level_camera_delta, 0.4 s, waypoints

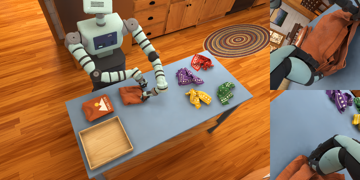R 90 1227 881, -21 98 -4, 97 21 14, 0, tips 13 39 101, 18 45 104, 3 45 103. L 109 1224 746, -16 97 -19, 99 16 -3, 0, tips 13 -34 103, 18 -46 105, 4 -46 105. Base. Camera 2098, 2 82 57, 100 -3 0

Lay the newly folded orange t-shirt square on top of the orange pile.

R499490500500500500500t502506497i499494498m500498499 L498490500500500500500t501496499i500504499m500500500 B500500500
